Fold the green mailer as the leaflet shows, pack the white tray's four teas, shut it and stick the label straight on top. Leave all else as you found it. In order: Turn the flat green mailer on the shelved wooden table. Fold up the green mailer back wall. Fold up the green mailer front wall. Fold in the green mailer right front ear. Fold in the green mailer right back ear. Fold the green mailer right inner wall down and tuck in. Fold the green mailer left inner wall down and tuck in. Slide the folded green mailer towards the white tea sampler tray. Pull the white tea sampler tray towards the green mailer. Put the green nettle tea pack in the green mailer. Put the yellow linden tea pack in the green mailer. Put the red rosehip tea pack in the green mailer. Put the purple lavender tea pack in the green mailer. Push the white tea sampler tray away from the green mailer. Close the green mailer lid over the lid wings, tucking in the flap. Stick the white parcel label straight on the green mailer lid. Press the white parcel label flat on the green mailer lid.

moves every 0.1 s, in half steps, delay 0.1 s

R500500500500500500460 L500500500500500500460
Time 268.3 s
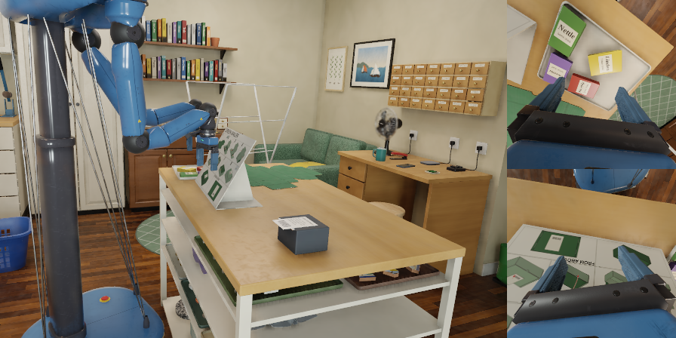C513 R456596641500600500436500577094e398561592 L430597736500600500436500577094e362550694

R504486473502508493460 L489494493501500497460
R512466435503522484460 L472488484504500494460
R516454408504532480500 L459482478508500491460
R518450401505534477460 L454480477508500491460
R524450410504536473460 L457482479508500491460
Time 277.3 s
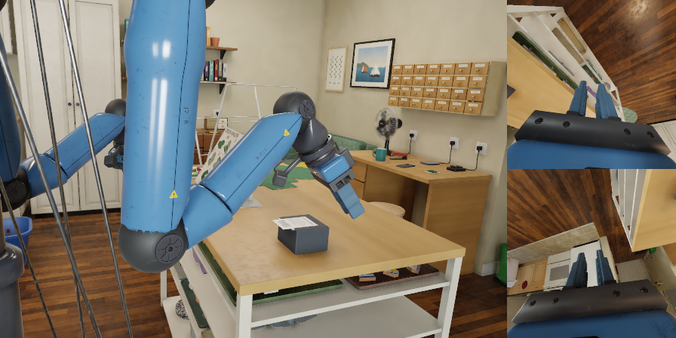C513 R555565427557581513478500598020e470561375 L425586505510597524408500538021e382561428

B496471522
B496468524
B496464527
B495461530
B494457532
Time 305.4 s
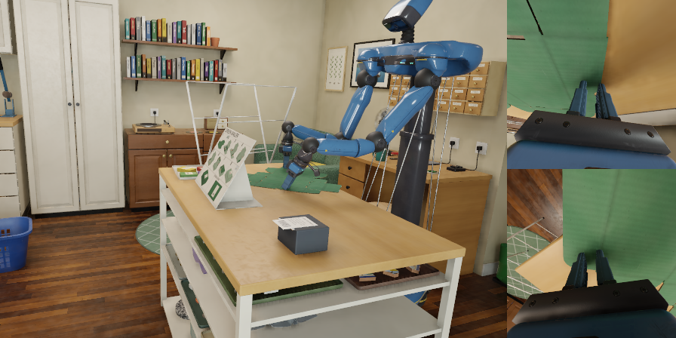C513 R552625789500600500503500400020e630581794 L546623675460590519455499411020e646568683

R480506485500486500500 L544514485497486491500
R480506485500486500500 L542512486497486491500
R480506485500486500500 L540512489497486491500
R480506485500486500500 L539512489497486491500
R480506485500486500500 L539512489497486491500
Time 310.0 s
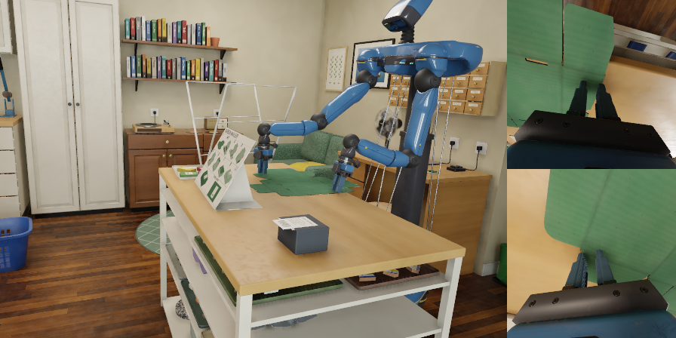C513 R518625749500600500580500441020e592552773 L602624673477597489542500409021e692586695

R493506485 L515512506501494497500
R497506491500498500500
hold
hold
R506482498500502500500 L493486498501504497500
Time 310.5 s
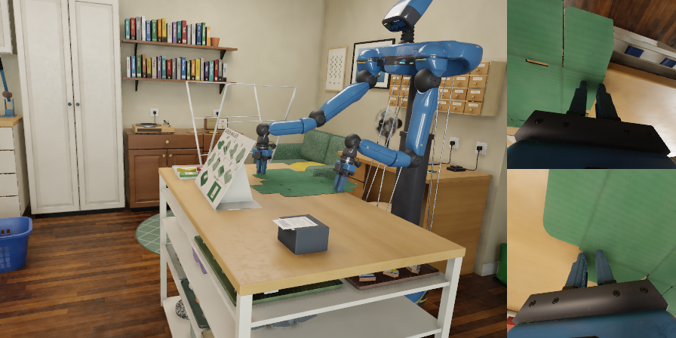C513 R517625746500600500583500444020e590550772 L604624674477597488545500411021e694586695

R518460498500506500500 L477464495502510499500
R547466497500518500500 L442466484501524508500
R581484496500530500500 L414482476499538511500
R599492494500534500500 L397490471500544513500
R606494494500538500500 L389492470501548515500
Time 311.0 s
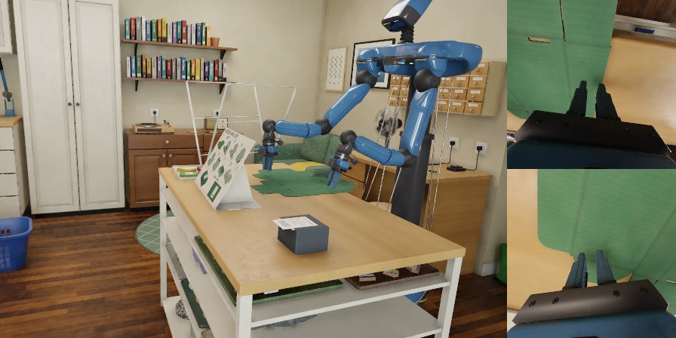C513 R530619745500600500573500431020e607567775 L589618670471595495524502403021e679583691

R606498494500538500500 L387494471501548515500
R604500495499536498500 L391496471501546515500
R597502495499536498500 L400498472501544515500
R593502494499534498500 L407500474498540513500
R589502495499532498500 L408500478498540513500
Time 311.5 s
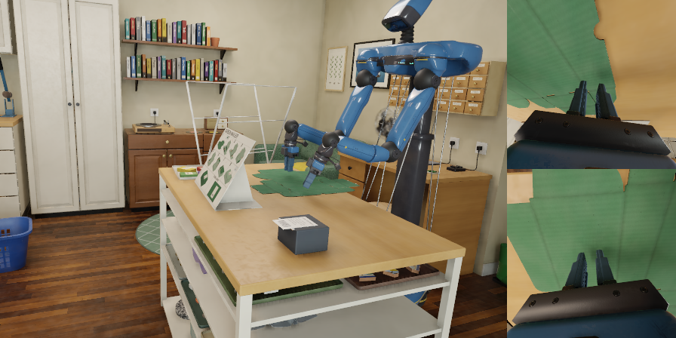C513 R555619744499600500548500412020e625578779 L562617663461591510484504401021e660576683

R587504494502530499500 L410500477500540513500
R570514495502524499500 L432512481501530510500
R546528497499516498500 L461530490500516506500
R523530499499510498500 L484534495499508503500
R509524501 L496526499
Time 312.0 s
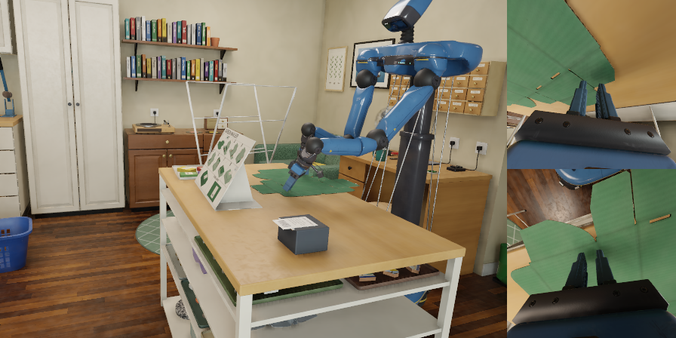C513 R576623742500600500525500403020e642584785 L542622657457588523454501411021e640560673

R503514501 L501516502
L503510501
R501506502500496500500 L510512499499496498500
R499506503500492500500 L521512493499492496500
R494506502500488500500 L538512487497488492500
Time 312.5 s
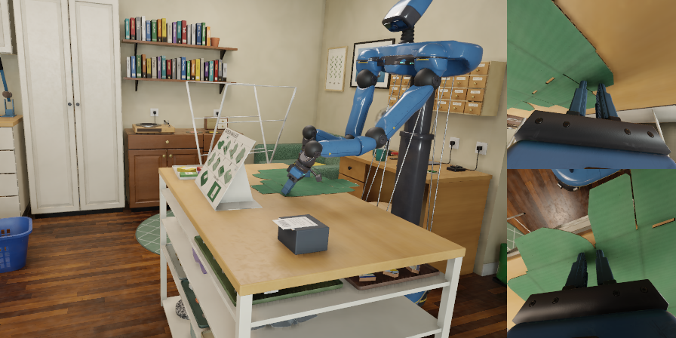C513 R577625742500600500525500403020e642584785 L541623657456587522455499411020e641561673

R491506503500482500500 L551512483496482489500
R488506502500480500500 L557514481496478489500
R485506501500478500500 L557514481496478489500
R482506498500478500500 L558514483497478486500
R480506496500478500500 L558514485497478486500
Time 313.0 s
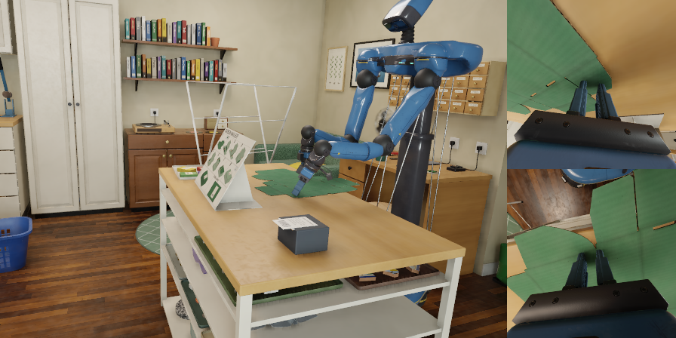C513 R574625743500600500542500409020e640583784 L555623652459591511472500404020e653571676

R479506494500478500500 L557514487497478486500
R481506494500478500500 L557514487498478488500
R481506494500478500500 L554514490498480488500
R479506494500480500500 L552514493500480487500
R478506492500480500500 L549514494501480489500
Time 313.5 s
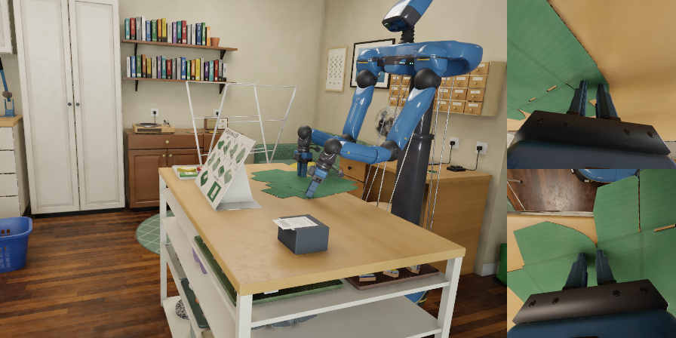C513 R570625741500600500558500418020e636582782 L568623649465594503490500401020e661576679

R480506492500482500500 L547512495499480490500
R480506492500482500500 L546512497501482489500
R480506492500482500500 L542512501501482491500
R480506490500484500500 L540512501501482491500
R482506491500484500500 L541512503501484491500
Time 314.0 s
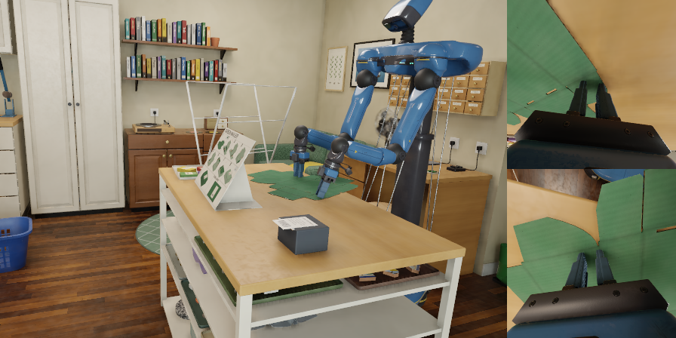C513 R565625739500600500572500431020e631580779 L580624648471596497509500400020e669580682

R484506491500484500500 L539512504501484491500
R482506489500484500500 L540512506502482493500
R481506487500484500500 L538512506501484496500
R484506489500484500500 L538512506501484496500
R484506489500484500500 L537512509501484496500
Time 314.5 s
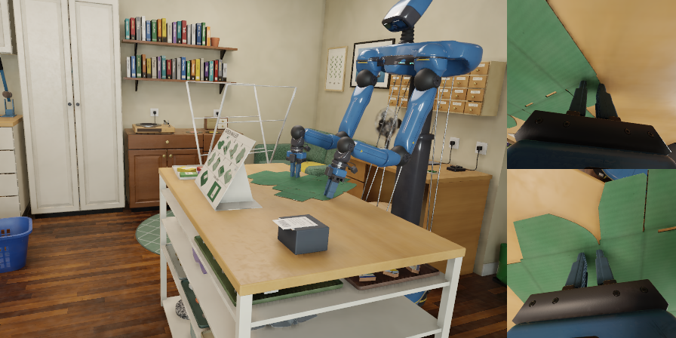C513 R561625737500600500581500441020e628579778 L588624649475597494522500403021e675582685

R484506489500484500500 L537512511501484496500
R483506487500484500500 L535512511501484497500
R485506486500486500500 L535512511501484497500
R485506486500486500500 L534512512501484497500
R485506486500484500500 L532512513501486497500
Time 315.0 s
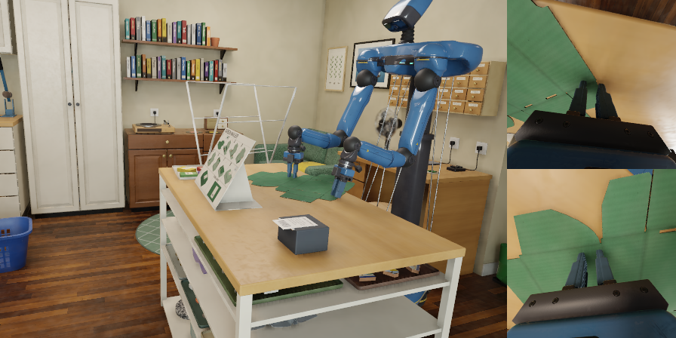C513 R557625734500600500589500454020e624576775 L597624651476597491537500407020e682584688

R483506487500484500500 L532512514501486496500
R485506486500486500500 L533512516501484496500
R485506486500486500500 L533512516501484496500
R485506486500484500500 L531512517501486497500
R485506486500484500500 L532512519501486497500
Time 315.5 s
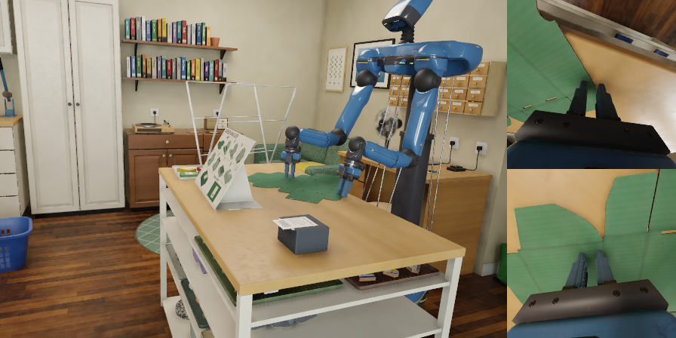C513 R553625731500600500595500469020e620573772 L605624655478597487551500414020e691585693

R487506485500486500500 L530512520501484496500
R487506487500488500500 L527512516501486496500
R490506489500490500500 L522512514501490497500
R494506494 L514512510501494497500
hold
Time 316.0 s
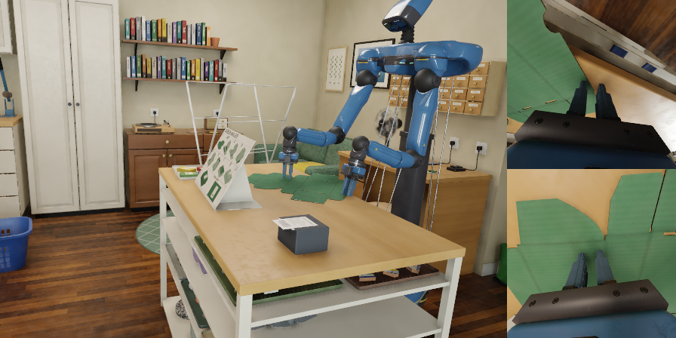C513 R550625728500600500598500480020e617572770 L611624658479597485560501420020e696586695

hold
R502484499500504500500 L494486500501504497500
R506464500500510500500 L477464495500510500500
R519466506500526500500 L435464484497526505500
R532482513500540500500 L401482476499540509500
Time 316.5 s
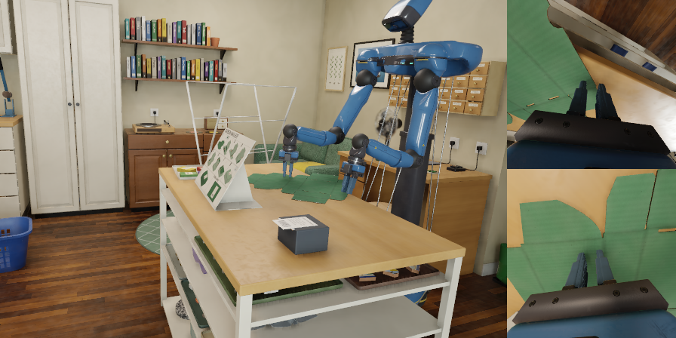C513 R551620728500600500597500474020e619573770 L607619658478596486556501417021e689585692

R536492513500546500500 L387490471497546511500
R539496514500550500500 L384492469496546514500
R539500514500548500500 L389496472498544513500
R536502513500546500500 L396498474498544513500
R534502512499544498500 L403498476497540511500
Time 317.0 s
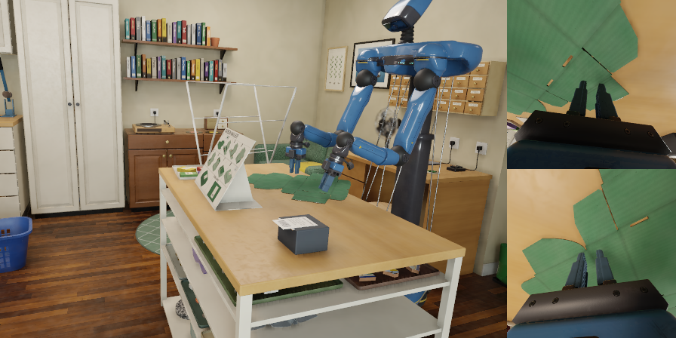C513 R561618732499600500576500435020e627578775 L576617650464593497516503401021e667579682

R534502512499540498500 L408500478497538511500
R531504511500538500500 L409502480497538511500
R528508509500536500500 L415504480497534511500
R522520508500528500500 L442518484499524509500
R515530506500518500500 L470532491499512504500
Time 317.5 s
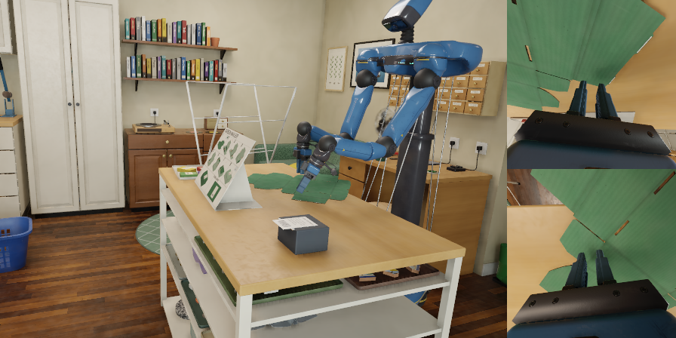C513 R570620735500600500547500412020e634581779 L552618644456589509481501402021e649567672

R507528502 L489532497499504503500
R504520501 L498522501
R503510501 L503510501
L504510501
R499508503501496497500 L513512500501496496500
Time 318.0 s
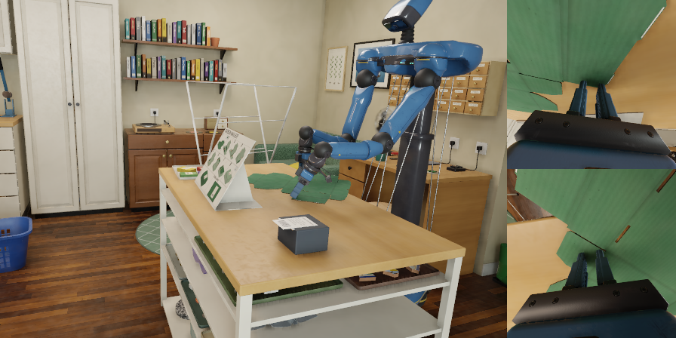C513 R571625735499600499542500409020e636581780 L549623643454588510477499403020e648566671

R499506504501492497500 L527512499500492494500
R497506509500486500500 L546512499499486490500
R493506511500482500500 L559514499498482488500
R488508508500478500500 L561514499500480487500
R483508506500478500500 L561514499499478485500
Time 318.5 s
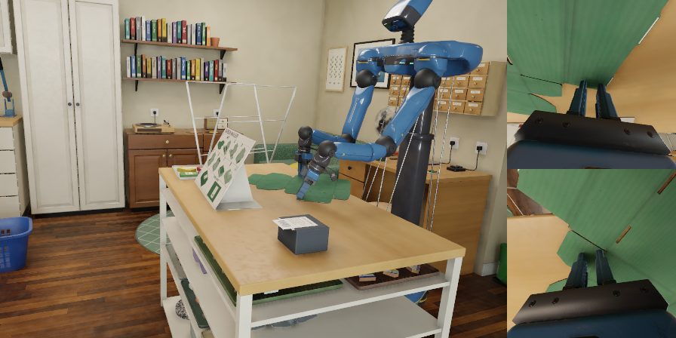C513 R570625737500600500552500414020e635581780 L559623643458591504488500401020e656572675

R478506503500478500500 L556514498499478485500
R477508499500478500500 L552514499500478487500
R476508498500480500500 L548514499501480489500
R478506497500482500500 L544514500501482491500
R477506495500482500500 L540512501501482491500
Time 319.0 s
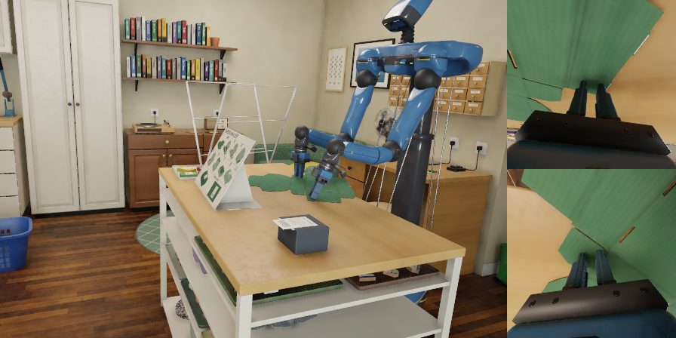C513 R565625737500600500568500426020e631580779 L572623642466594497508500400021e664577679

R477506493500482500500 L541512503501482491500
R478506492500484500500 L539512504502484493500
R481506494500484500500 L537512504502484493500
R478506492500484500500 L535514505502484493500
R478506492500484500500 L534514508502484493500
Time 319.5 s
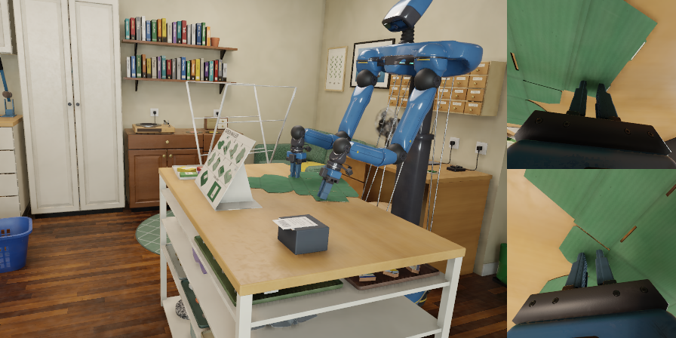C513 R560625735500600500578500438020e627578776 L581624643471596493523500403020e669580682

R480506492500486500500 L534514508501484491500
R480506492500486500500 L536514507503484491500
R482506491500484500500 L535514509504484492500
R482506489500484500500 L535512509503484495500
R481506487500486500500 L535512511501486496500
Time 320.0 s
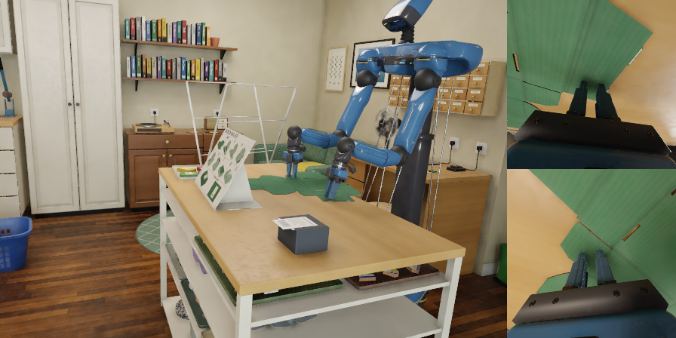C513 R556625733500600500587500450020e623575774 L589624645476597491537500407021e675582684

R484506489500486500500 L534512512501486497500
R484506489500486500500 L534512512501484497500
R484506489500486500500 L534512512501484497500
R486506490500488500500 L527512512503488497500
R489506491500492500500 L520512510503492495500
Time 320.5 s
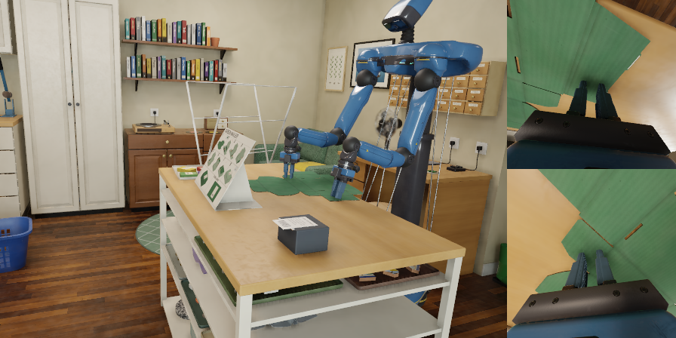C513 R552625731500600500592500462020e619573772 L597624648477597487549500413021e681584688

R494506494500496500500 L513512506501494496500
hold
L505512503
hold
L505512503
R497506497500498500500 L511512507501498497500
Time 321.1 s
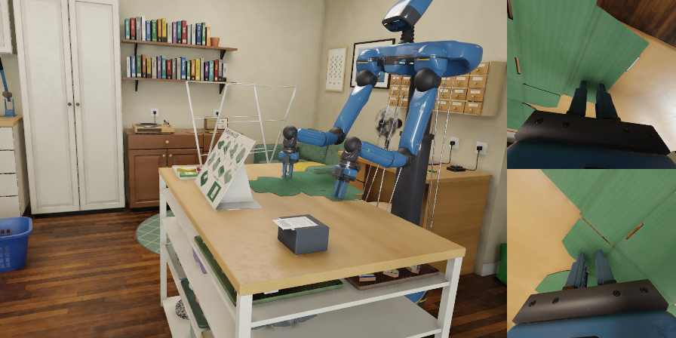C513 R551625730500600500593500464020e618573771 L599624648478597487552500414021e682584688

R497506497500494500500 L516512511501494497500
R497506499500494500500 L519512513501494497500
R497506499500494500500 L519512513503494497500
R497506499500494500500 L519512513503494497500
R497506499500494500500 L519512513501494497500
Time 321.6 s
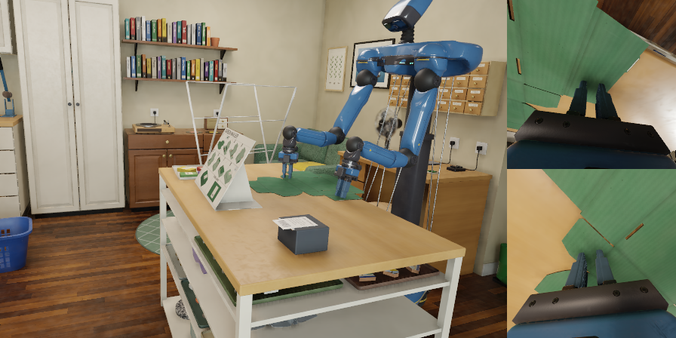C513 R550625730500600500595500469020e618572771 L602624650479597486556500417020e685585690

R496506499500494500500 L520512515501494497500
R496506499500496500500 L520512515501494497500
R497506499500496500500 L519512513503494497500
R497506499500494500500 L519512513503494497500
L511512509501496497500
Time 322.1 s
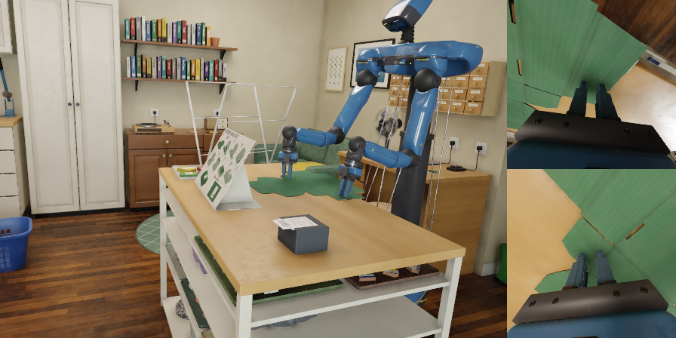C513 R550625730500600500597500474020e618572771 L606624653479597485560500420020e689585692

R497506499
hold
L505512503
R497502499500500500540 L503506503503498497480
R495482497500500500540 L498476501507494496500
R499458496498502501540 L489446497513490496500
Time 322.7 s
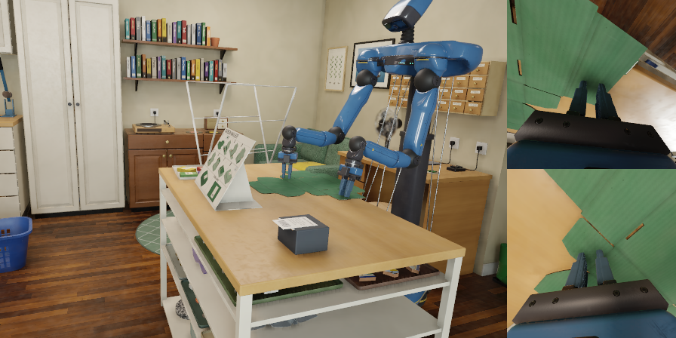C513 R549623730500600500597500475020e617572771 L606622654481597486562501422021e688585692

R520452497497512503540 L475446494525480494500
R544466498494522506540 L468466492537470492500
R563482498491530510540 L463478491545466489500
R575494496489534510531 L461482492547464490500
R579500497489536510500 L460484492547464495500
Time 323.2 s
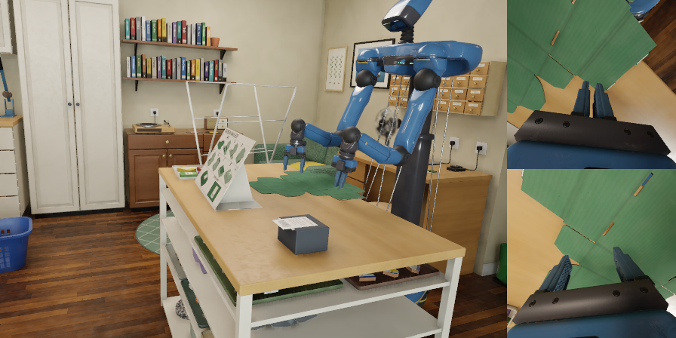C513 R562615729493600493589504455092e630579776 L597612652488598517581519445000e670579679

R577500497488536508500 L459484491545462495500
R578500499488536508500 L461484490546464491500
R578500499489536510500 L461486492548466486500
R577500497489536510500 L465492495548466486500
R575500498488536508500 L467500496547466489500
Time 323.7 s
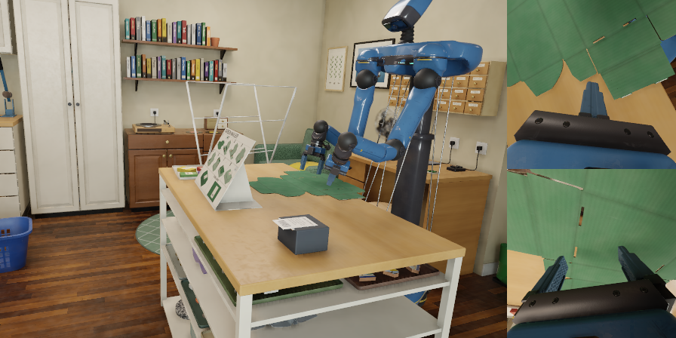C513 R583615728479597487567505426094e650585788 L586609650485582555596526487000e658570665

R576498500488536508500 L472506497546464491500
R576500500489536510500 L476510498546464491500
R571510499489532510500 L478518499546464491500
R561520501490528508500 L478522499546462491500
R536532501495518504500 L480522498545462489500
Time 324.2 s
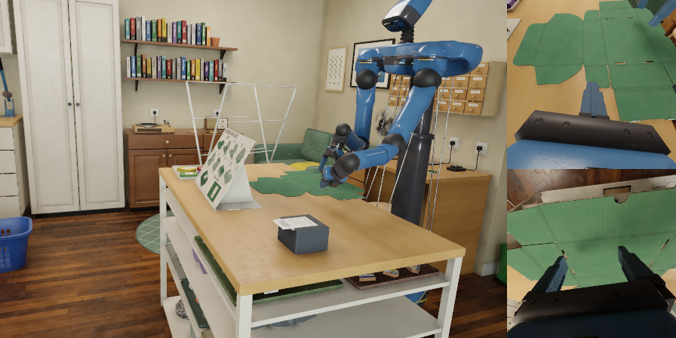C513 R603617728466593486540501408094e663586802 L579612649468554578594512531000e655564656

R513540500498506501500 L482522498541466490500
R502534499 L489516497526480496500
R500524500 L496506499
R500520500
R498520501
